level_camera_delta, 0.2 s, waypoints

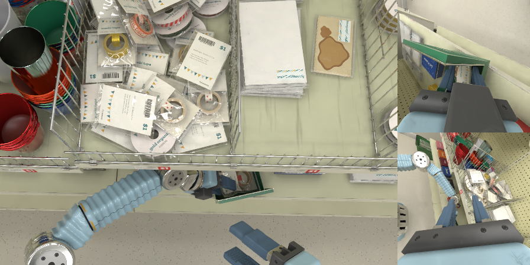R 62 656 34, -66 49 58, 15 -67 73, 40. L 75 1138 209, 65 76 -4, -75 64 -13, 40. Camera 1733, 0 95 31, 100 0 0

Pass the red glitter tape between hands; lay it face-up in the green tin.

R500500500500500500500 L501497500501500511504
